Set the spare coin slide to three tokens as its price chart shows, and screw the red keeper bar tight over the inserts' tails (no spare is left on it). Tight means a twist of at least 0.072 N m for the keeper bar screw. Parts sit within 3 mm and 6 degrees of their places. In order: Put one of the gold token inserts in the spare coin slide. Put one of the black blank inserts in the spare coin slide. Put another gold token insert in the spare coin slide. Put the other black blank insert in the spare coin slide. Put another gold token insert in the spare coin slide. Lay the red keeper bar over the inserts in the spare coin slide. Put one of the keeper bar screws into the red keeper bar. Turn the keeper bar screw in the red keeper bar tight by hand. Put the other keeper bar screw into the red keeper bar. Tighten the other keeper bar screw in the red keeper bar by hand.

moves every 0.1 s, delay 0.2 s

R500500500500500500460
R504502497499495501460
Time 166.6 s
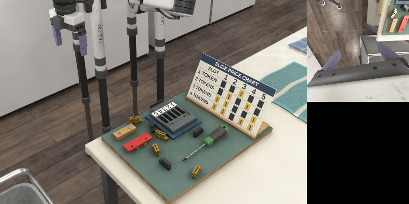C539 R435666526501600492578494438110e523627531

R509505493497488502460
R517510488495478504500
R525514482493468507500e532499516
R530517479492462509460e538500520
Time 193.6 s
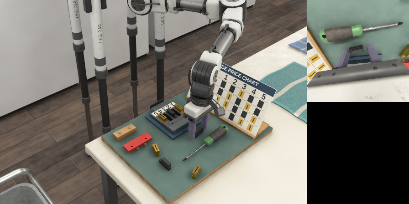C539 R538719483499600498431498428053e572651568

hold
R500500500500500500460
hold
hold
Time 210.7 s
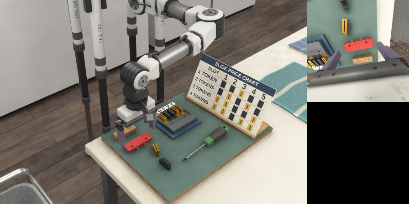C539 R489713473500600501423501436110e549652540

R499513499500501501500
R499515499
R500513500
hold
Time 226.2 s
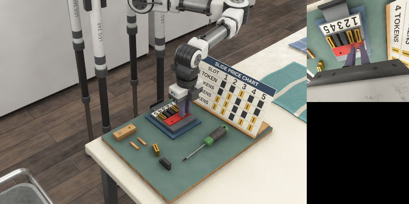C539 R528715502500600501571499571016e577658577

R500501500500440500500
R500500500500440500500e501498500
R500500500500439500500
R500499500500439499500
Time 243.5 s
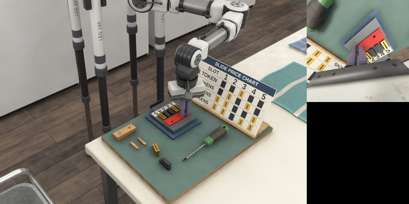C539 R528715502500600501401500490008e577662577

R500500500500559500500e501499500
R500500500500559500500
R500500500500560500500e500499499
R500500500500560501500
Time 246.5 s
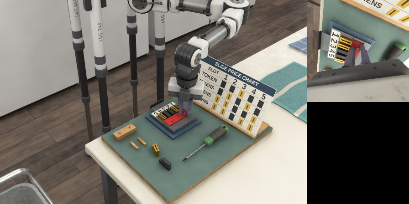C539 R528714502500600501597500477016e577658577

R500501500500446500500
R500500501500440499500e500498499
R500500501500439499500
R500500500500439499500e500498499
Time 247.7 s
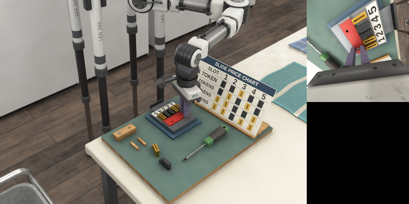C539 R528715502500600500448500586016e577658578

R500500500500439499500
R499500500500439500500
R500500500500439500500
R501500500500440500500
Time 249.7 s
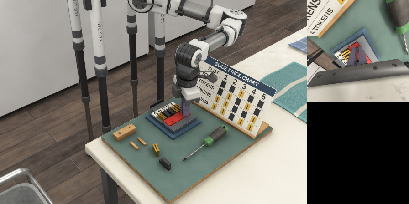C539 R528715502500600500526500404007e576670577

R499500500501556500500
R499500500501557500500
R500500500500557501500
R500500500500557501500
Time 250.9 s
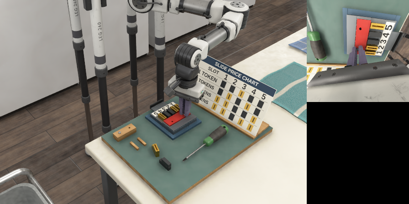C539 R528715502500600500420500560007e577662577

R500500500501557501500e500500499
R500500500501557501500
R500500500500557500500e501500501
R500500500499557500500
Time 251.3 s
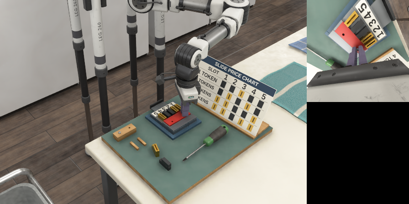C539 R528715502500600501490499600007e577658577

R500500500500557501500e501500501
R500500500500557501500
R500500500500557500500e501500500
R500500500500557500500
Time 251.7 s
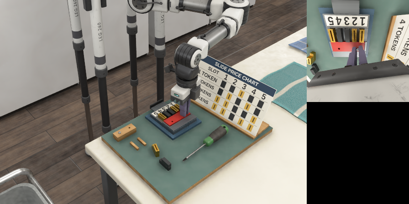C539 R528715502500600501567499574008e577658577

R500500500500548500500
R500500500500531501500e500499500
R500500500500515500500
R500500500500506500500
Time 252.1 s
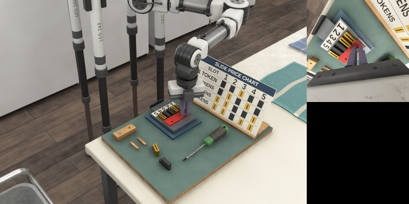C539 R528715502501600500599499510008e577659578

hold
hold
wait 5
R500501500500510500500
R500501500500519500500
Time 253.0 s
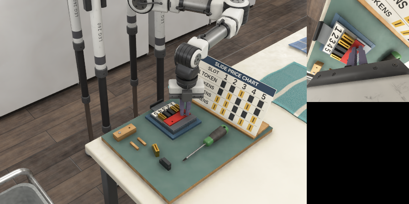C539 R528715502500600500600500501008e577658578

R500501500500515500500
hold
hold
R500500500501511500500
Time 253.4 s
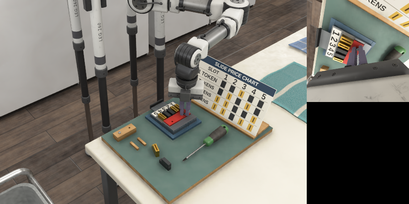C539 R528715502501600500599500484008e577658578

R500500500501520500500
R500500499500515500500
hold
hold
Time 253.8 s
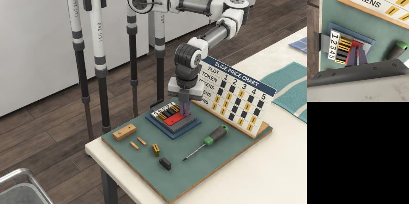C539 R528715502501600501595500469007e577659577

R500500500500501500510
R500500500500501500509
hold
hold
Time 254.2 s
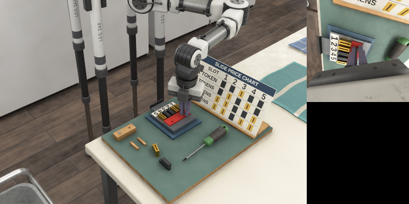C539 R528715502501600501593500464007e577659577

hold
hold
R500500500500496500500e501496501
R500500500500477500500e501496501
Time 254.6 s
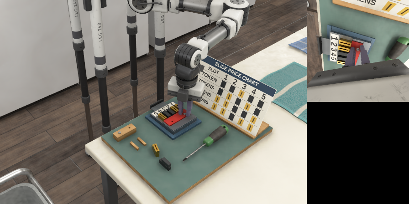C539 R528715502501600501593500464016e577659577

R500500500500458500500
R500501500500448500500e500501500
R500500500500446499500
R500500500500445499500e501498499
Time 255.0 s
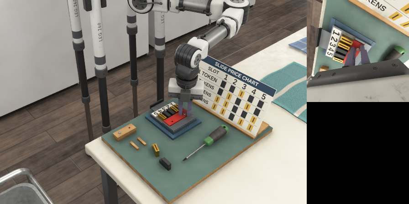C539 R528715502500600501600500495016e577658577

R500500500499445499500
R500500500499446500500e501499500
R500500500500446500500
R500500500500445500500e500499499
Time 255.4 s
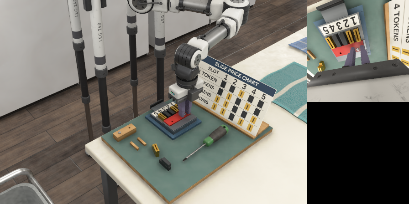C539 R528715502501600501573499568016e577658577

R500500500500449499484
R500500500500468499500
R500500500500488500500
R500500500
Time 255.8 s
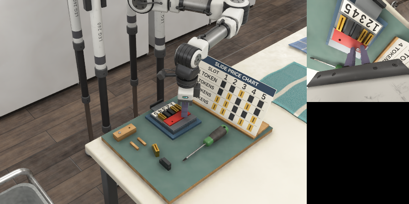C539 R528715502500600501504499600016e577658577

hold
hold
R500500500500503500500
R500500500500521500500e501499500
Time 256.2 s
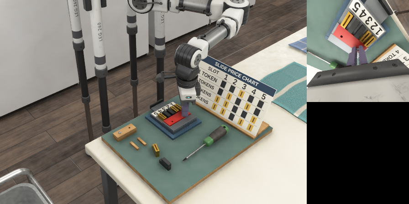C539 R528715502500600501494499600008e577658577

R500500500500540500500
R500500500500549500500e500500500
R500500500500551501500
R500500500501551501500e501499500
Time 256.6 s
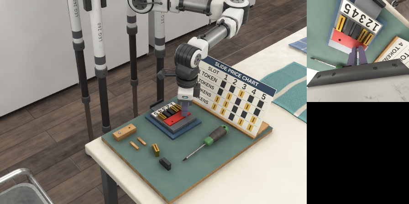C539 R528715502501600501523499597008e577658577

R500500500500552500500
R500500500500552500500e500498499
R500500500500549500500
R500500500500536500500
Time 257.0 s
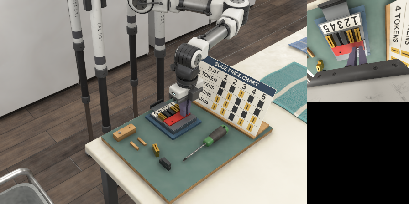C539 R528715502500600501583499556007e577658577

R500500500500521500500
R500500500500509500500
R500500500500503500500
hold
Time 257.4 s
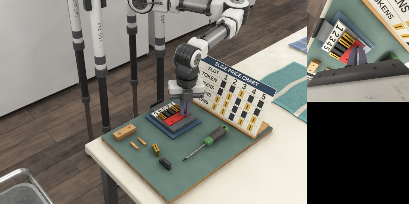C539 R528715502501600500600499506008e577659577

hold
R500500500500500500510
hold
hold
hold
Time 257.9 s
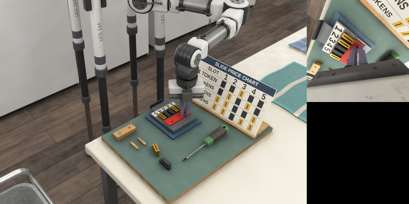C539 R528715502501600500600499504008e577659577

R499495500
R498485499500498500500
R491481495498488501500e499488497
R477485490494473501500
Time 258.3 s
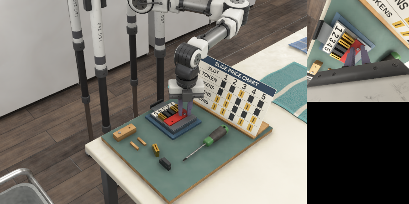C539 R528714502501600500600499504018e577658577

R465492485491460501500
R459498482490452503500e490499478
R457501481491448505500
R456501483493447507500
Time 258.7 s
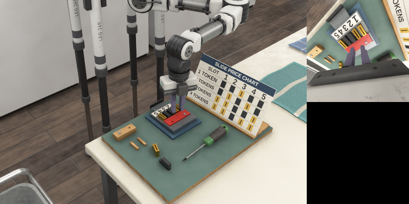C539 R519708498501600493593502538018e575655573

R456502483496447508500e478503465
R456502484500446508500
R456502485503446508500
R456502485506447507500e466505461
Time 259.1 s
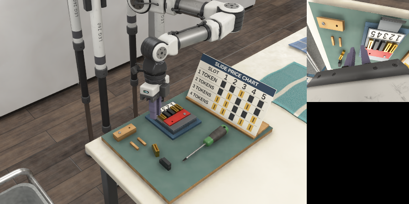C539 R501709490501599483540515591018e568656560

R459503487508450506500e465502463
R462504489509454504500e465502468
R471507492507464502500e472504477
R483511495504478501500
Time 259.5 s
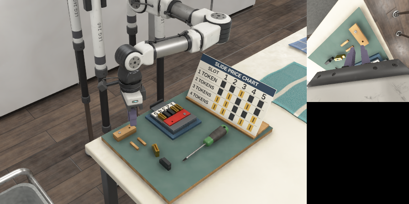C539 R483709484501600493464507593018e554657543

R492511498502490500500
hold
R500502500500499500500
hold
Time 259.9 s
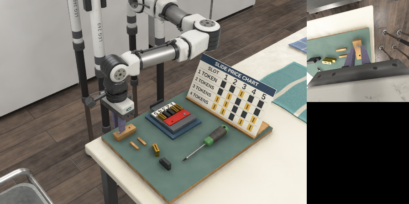C539 R474713482500600501433500574018e545660536

R500500500
R500502500
R501506500499500501500
R501509500
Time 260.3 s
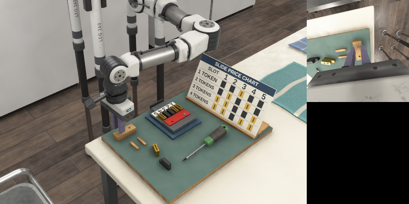C539 R474714482500600501432500574018e545660536

R501509500
R500506500
R500503500
hold
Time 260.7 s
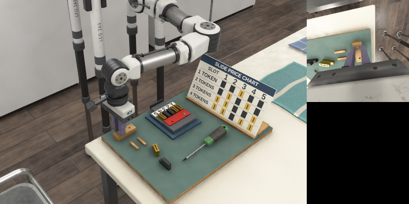C539 R474717482500600500432500574018e546662537

hold
R500500500500500500482
hold
hold
hold
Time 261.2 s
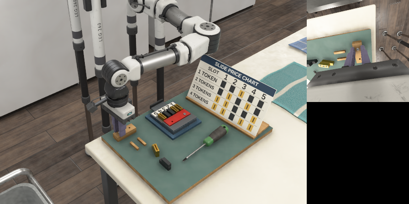C539 R474717482500600500432500574018e546662537

hold
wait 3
R500489500
R502479501500496500500
R511477502498480500500
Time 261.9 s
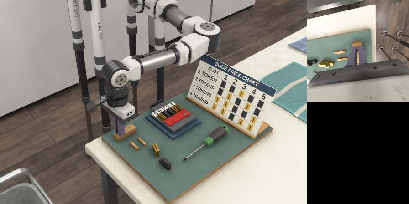C539 R474717482500600500432500574008e546662537

R520482504497463500500e516491512
R526489505497451501500e522493517
R528495506497447502500e524497520
R529499507497445503500e523500521
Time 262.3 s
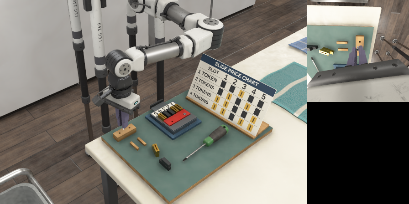C539 R478709482500600497414501552008e550659540

R529499507498445503500
R529499507499445503500
R529499507500445504500e518502520
R529498507501445504500
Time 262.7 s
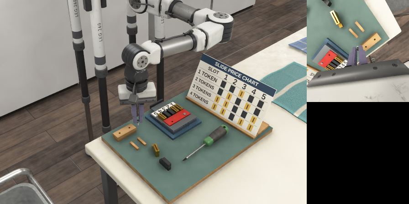C539 R491708485500600493403498475008e559658548

R529498508502445503500
R529498508502445503500e513502518
R529500508503445502500e512499517
R528500508504447501500e510500515
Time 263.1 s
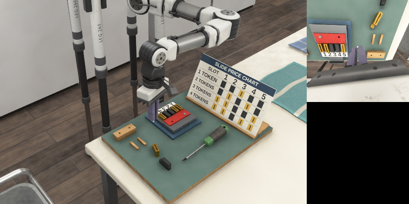C539 R503707488500600494451495413008e565660556

R525502508504452501500e509502514
R517507505503466500500e507502511
R510512503502481500500
R504508501501492500500
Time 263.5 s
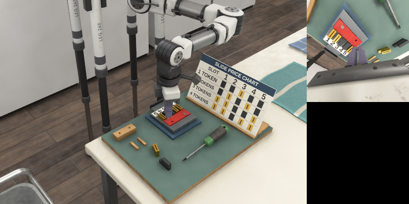C539 R515707492500600499526499403008e570660563

hold
hold
R500503500
R500507499
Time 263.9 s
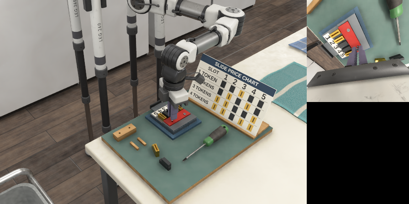C539 R517710493500600501542501409008e571662565

R500511500
R500511500
R500507500
hold
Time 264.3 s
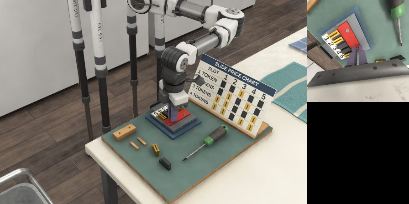C539 R517713493500600501542501409008e571663565

hold
R500502500500524500500
R500502500500549500500e500498500
R500501500500560501500
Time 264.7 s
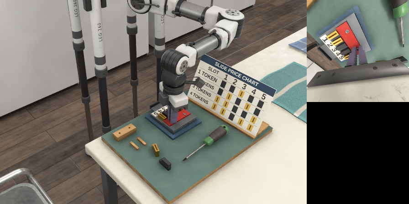C539 R517714493500600501542501409008e571664565

R500501500500561501500e501497501
R500501500500562501500
R500501500500562500500e500498500
R500501500500561500500
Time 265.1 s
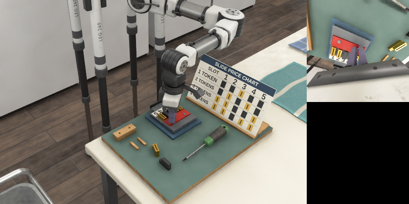C539 R517714493500600501466501406008e571663565

R500501500500561500500e500498500
R500501500501561501500
R500501500501561501500e501497501
R500501500500561500500
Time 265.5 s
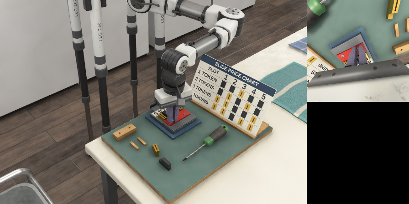C539 R517714493500600500405501468008e571663565

R500501500500561500500
R500501500500561501500e500498500
R500501500500561501500
R500501500500561500500
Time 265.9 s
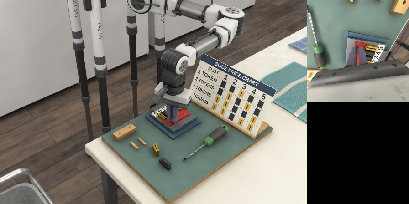C539 R517714493500600501416500554008e571662565

R500501500500561500500e500499500
R500501500500561500500
R500501500500561501500e500498500
R500501500501561501500
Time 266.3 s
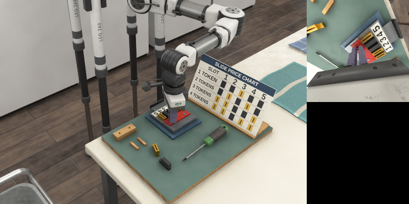C539 R517714493500600500489500599008e571662565

R500501500500561500500e500499500
R500501500500561500500
R500501500500561500500e500499500
R500501500501560501500
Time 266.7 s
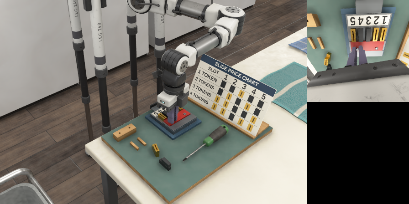C539 R517715493500600501571499570008e571661565

R500501500501557501500e500499500
R500501500500542500500
R500501500500524500500
R500501500500510500500
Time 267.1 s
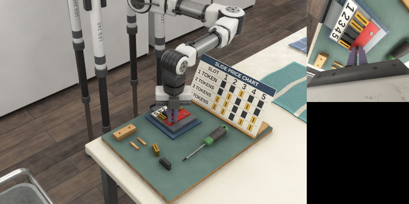C539 R517715493500600501600500491008e571661565

hold
hold
R500501500500499500510
R500501500500499500508
